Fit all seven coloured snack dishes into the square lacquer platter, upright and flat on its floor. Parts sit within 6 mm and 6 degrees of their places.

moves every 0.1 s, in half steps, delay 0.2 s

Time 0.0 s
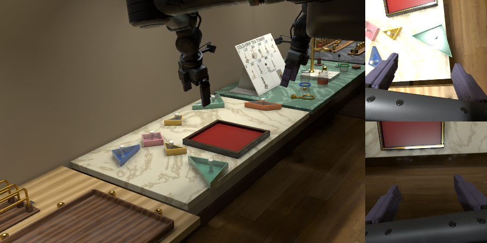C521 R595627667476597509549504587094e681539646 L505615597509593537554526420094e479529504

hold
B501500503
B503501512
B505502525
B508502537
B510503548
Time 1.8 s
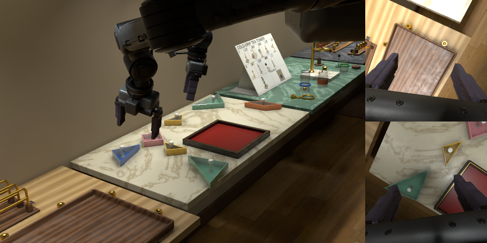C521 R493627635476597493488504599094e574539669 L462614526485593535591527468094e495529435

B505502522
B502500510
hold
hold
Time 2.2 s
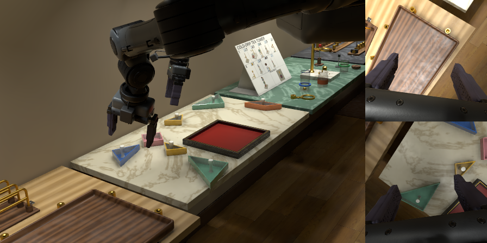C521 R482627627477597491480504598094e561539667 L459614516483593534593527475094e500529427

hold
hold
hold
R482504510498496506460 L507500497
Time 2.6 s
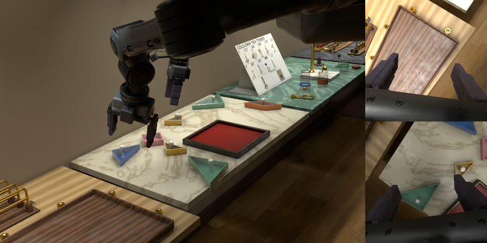C521 R483627628476597491480504598094e562539667 L460615516483593534593526475094e500529428

R461508520498492513460 L514500493
R442512529497490519460 L528500487
R429514535495486523500 L539500480
R419514540494484527500 L552500472
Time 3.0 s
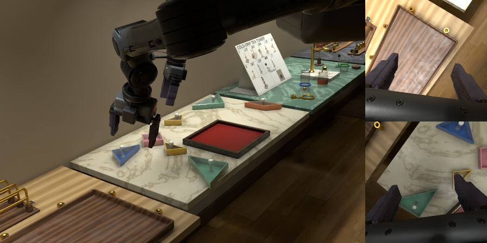C521 R473629633467594487474504596087e562540667 L464614514483593534593527475094e501529425

R415514542493484529464 L561500469
R416516543492484531500 L572502464
R415516542490484529500 L579502461
R415516542490484527500 L584502460
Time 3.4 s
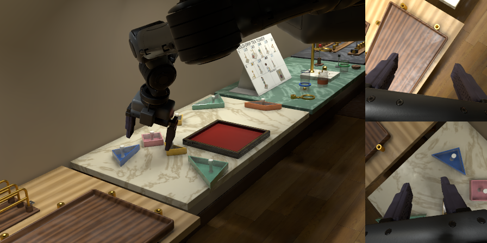C521 R457632641452585478463502593044e561548664 L476614508482592534593527475094e507530416

R416514540490484527500 L584500460
R424514539490484527500 L582500459
R435512534490486522500 L580500459
R449508526492490516500 L575500463
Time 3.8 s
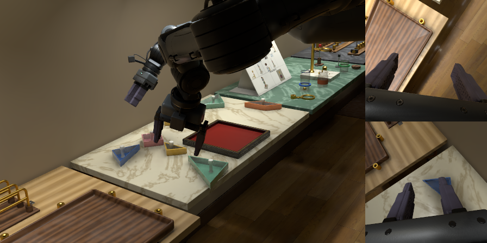C521 R438636651439570463449501586044e549557657 L497614498482593534593527475094e517530404

R462506521495494511500 L566500469
R481504511498498506500 L555500474e536496471
L545502479e530494477
L532502485
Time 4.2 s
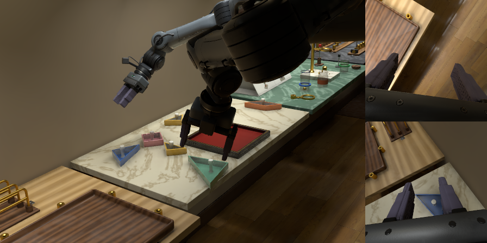C521 R431636654436564458446500584044e536558651 L510614491483592534593527475094e526530396

L520500492
L508500496
hold
hold
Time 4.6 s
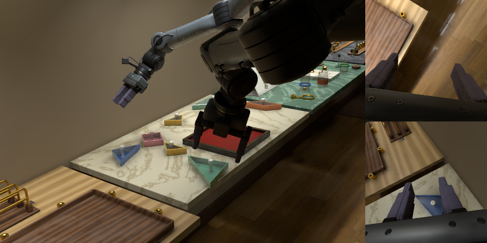C521 R431637654436564459446500584044e536558651 L514615489483593534593527475094e530530393

hold
R500504500 L500502500
R500514500e499518497 L500512500e500514500
R500528500e500532500 L500528500e500528500
R502540501e498540499 L500540500e500540500
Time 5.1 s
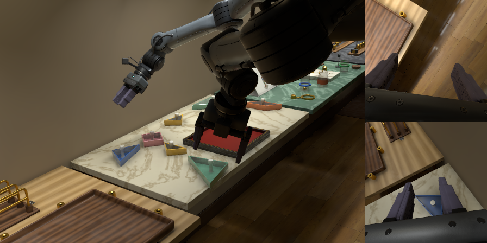C521 R431638654435564459446500584044e536560651 L514616489483593534593527475094e530531393

R500548500e493542496 L500548500e502544501
R498548499e493542496 L500548500e503544499
R498544499e497540498 L500544500e500542500
R502540501e500540500 L500540500e500540500
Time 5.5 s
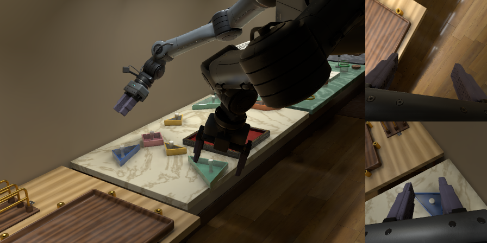C521 R431648654436564459446500584044e535569650 L514626489483593534593526475094e530541393

R502538501e502540501 L500538500e500538500
R500538500e502538501 L500538500e501538498
R500538500e502538501 L500538500e500538500
R500538500e500540500 L500538500e500538500
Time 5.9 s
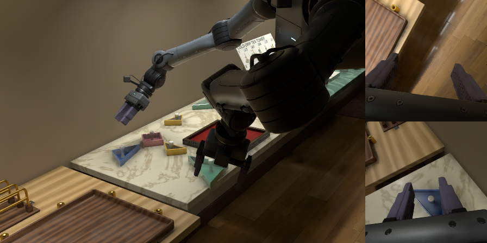C521 R431657654436564459446500584044e535577650 L514635489483593534593527475094e530549393

R500540500e500540500 L500538500e500540500
R500538500e502540501 L500538500e500540500
R500532500e505538503 L500534500e500536500
R500524500e507534507 L500524500e498528499
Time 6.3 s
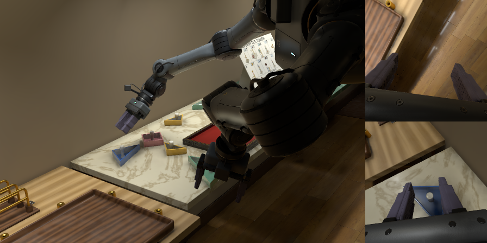C521 R431666654436564459446500584044e535586650 L514644489483593534593526475094e530558393

hold
hold
hold
hold
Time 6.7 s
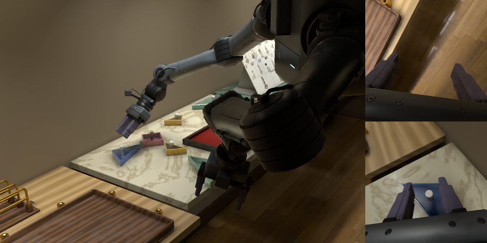C521 R431668654436564459446500584044e537590651 L514646489483593534593527475094e530562393

hold
R497518498
R493536493
R491546489
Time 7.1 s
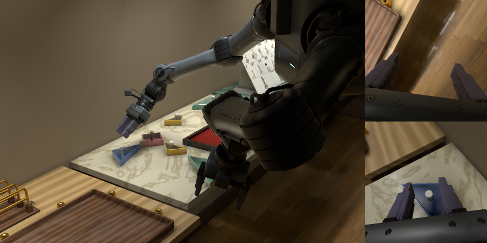C521 R431670654436564459446500584044e535591650 L514646489483593534593526475094e530562393

R491546492e459506471
R493538496e466502475
R496530499500500500460e474502478
R497522501500500500460e481502482
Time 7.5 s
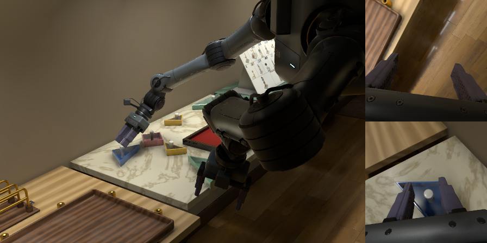C521 R429679652436564458446500584044e527592644 L514646489483593534593526475094e530562393

R498514499500500500460e491502489
Re496500495
R502502501500500500461
hold
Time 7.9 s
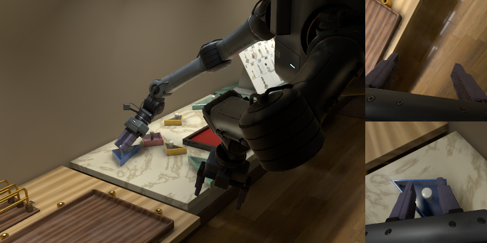C521 R429682652436564458446500584025e524592642 L514646489483593534593527475094e530562393

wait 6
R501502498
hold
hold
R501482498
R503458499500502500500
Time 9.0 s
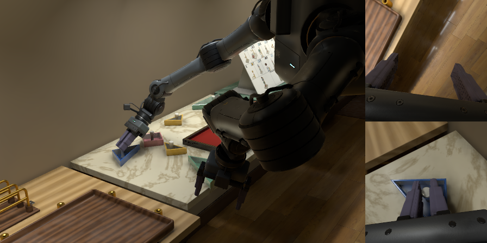C521 R429682652436564458446500584017e524592642 L514646489483593534593527475094e530562393

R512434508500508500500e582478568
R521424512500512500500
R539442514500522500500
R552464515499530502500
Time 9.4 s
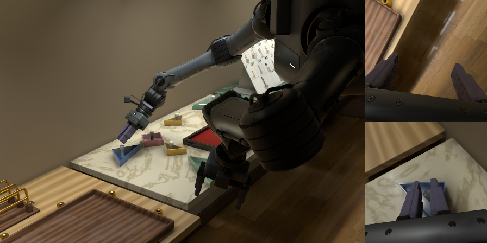C521 R431670653434565463451500587010e540588654 L514646489483593534593527475094e530562393

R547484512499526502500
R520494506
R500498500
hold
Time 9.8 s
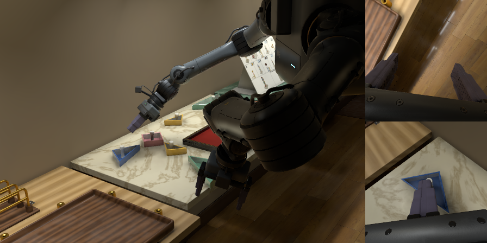C521 R440665656428565474466500594000e555584661 L514646489483593534593526475094e530562393

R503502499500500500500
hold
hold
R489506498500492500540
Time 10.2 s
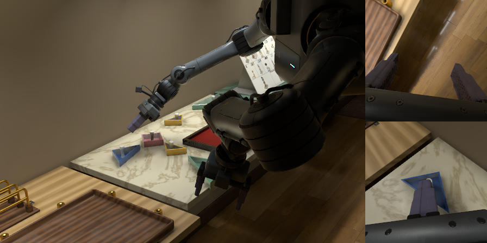C521 R440665656428564474466500594000e556584661 L514646489483593534593526475094e530562393

R480516494500484500540
R469526492500478500540
R466534490500476500540
R471532490500478500540
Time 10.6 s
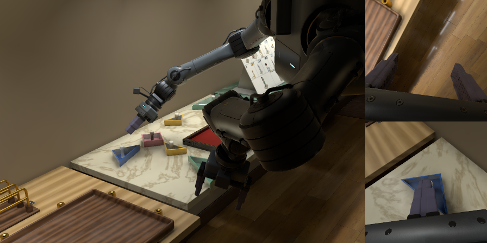C521 R436668655431564467457500590005e548587658 L514646489483593534593526475094e530562393

R478526493500484500500
R489514498
hold
hold
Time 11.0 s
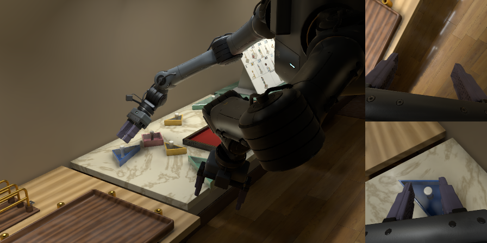C521 R431674654435564459446500584045e534589651 L514646489483593534593527475094e530562393

R500500500500500500500
hold
R498502499
R493512496
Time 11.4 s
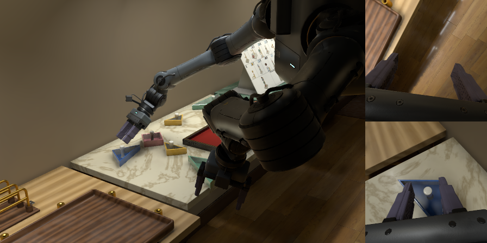C521 R431674654435564459446500584045e534589651 L514646489483593534593527475094e530562393

R488522492
R487530491
R492530494500500500460
R495524497500500500460
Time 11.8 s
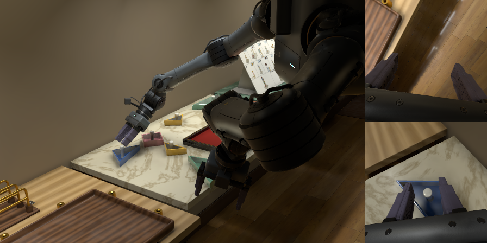C521 R429679652435564459446500584045e529591646 L514646489483593534593526475094e530562393

R498518499500500500460
hold
R500502500500500500468
hold
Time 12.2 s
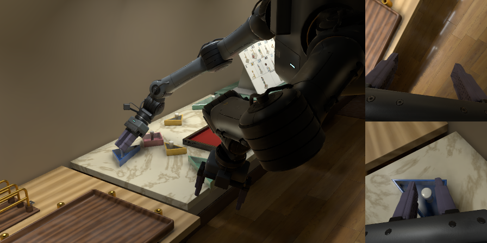C521 R428682652435564458446500584017e525592642 L514646489483593534593526475094e530562393

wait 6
R499498502
hold
hold
hold
R500476500
R502452501
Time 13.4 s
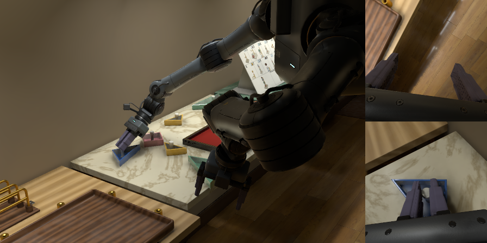C521 R428682652435564458446500584017e525592642 L514646489483593534593526475094e530562393

R512436508501506498500
R521430509500514500500
R538440515500522500500
R553462518499530502500
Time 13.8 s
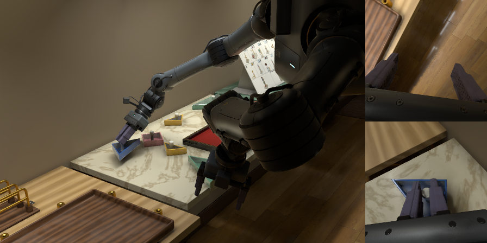C521 R430671653434565461449500586017e540588654 L514646489483593534593527475094e530562393

R559480520499534502500
R562490519499536502500
R562496519499536502500
R565500521500536500500
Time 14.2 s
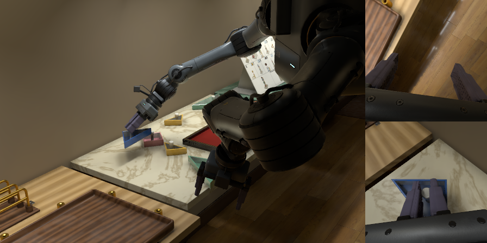C521 R441664657427565478471500596017e560581663 L514646489483593534593526475094e530562393

R566502524500536500500
R564500523500536500500
R565502521498536499500
R567502522500536500500e528466509
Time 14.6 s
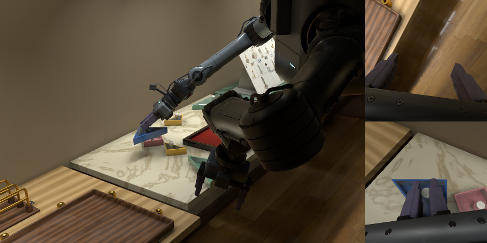C521 R455664662423564499498500600017e570571667 L514646489483593534593526475094e530562393

R567502525500536500500
R568502524500538500500
R566500524500538500500e547506495
R567500522500536500500e570530484
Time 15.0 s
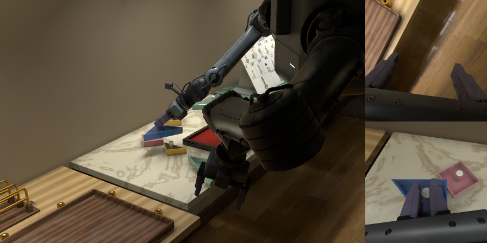C521 R470664667426564520526500597017e575565669 L514646489483593534593526475094e530562393

R568502524500536500500e588546472
R568500524500536500500e591558460
R568500521500536500500e588560450
R568500521500536500500e572550452
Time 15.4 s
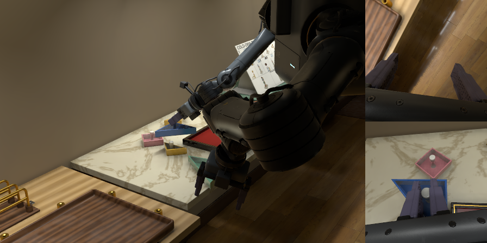C521 R485664672434564540552500585017e593574663 L514646489483593534593526475094e530562393

R569500522502538501500e550532464
R569500522502538501500
R569500522500536500500
R569500522500536500500
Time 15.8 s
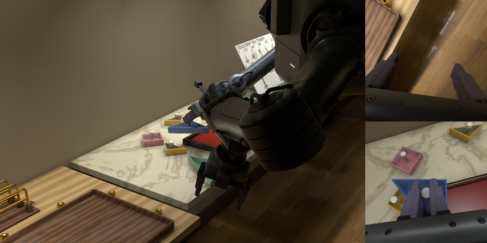C521 R500664677448564557574500568017e606582654 L514646489483593534593526475094e530562393

R569498522500536500500e526512479
R571498520500536500500e530526465
R569500519500538500500e526526467
R570500517500538500500e512514482
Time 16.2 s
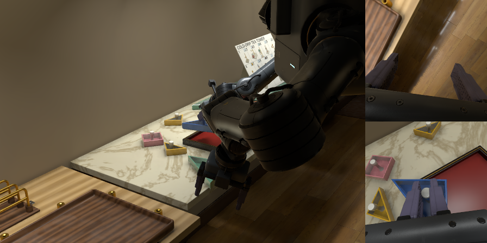C521 R516664681465564568589500545017e612585648 L514646489483593534593526475094e530562393

R571498520502536501500e506502494
R572498521500536500500
R573500517501538498500
R571500516501538498500
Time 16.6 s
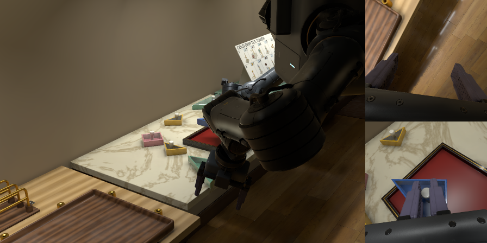C521 R531664685486564575598501518017e616587645 L514646489483593534593526475094e530562393

R569500519500536500500
R572500519500536500500
R574500515500536500500
R571500516501536498500
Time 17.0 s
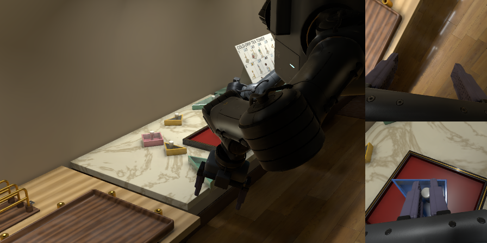C521 R549664689510565576599500487017e617586644 L514646489483593534593526475094e530562393

R565504514503536499500
R559510512502532501500
R544524510500522500500
R528538504498514499500
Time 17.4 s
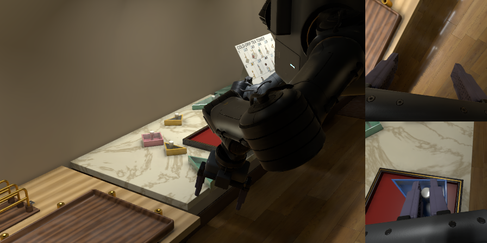C521 R564665692529564571592501461017e620588641 L514646489483593534593527475094e530562393

R511536502500508500500
R502526501
R499514502
hold
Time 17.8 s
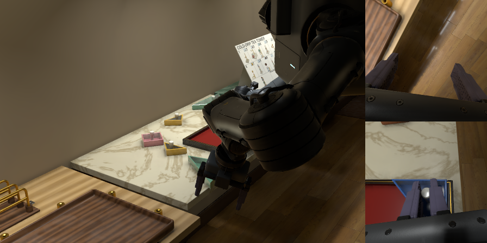C521 R568672692535564569589500455017e619594637 L514646489483593534593526475094e530562393

hold
hold
hold
R502502501
R502508501
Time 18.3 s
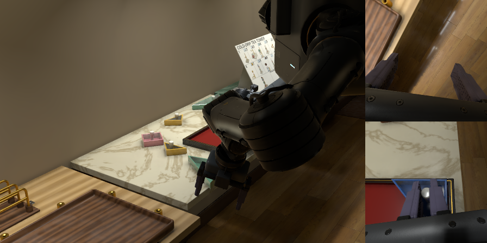C521 R568673692535564569589500455017e619594636 L514646489483593534593526475094e530562393

R502510501
R500510500e497512491
R500510500
R501510498
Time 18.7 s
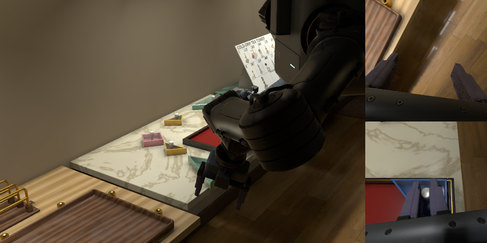C521 R568675693535564569589500455017e618596635 L514646489483593534593526475094e530562393

R504510501
R506510502
R504508501
R500508500
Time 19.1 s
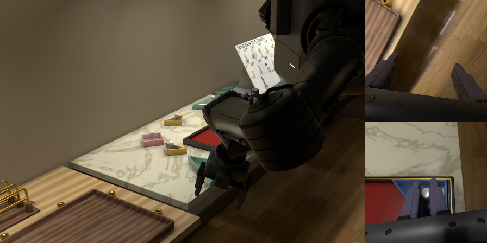C521 R569678693535564569589500455017e618598633 L514646489483593534593526475094e530562393

R499506502
hold
hold
hold
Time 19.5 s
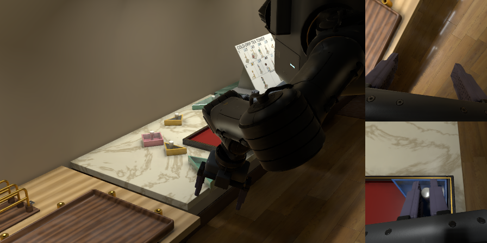C521 R569679693535564569589500455017e618599632 L514646489483593534593526475094e530562393

R500498500500500500527
hold
hold
hold
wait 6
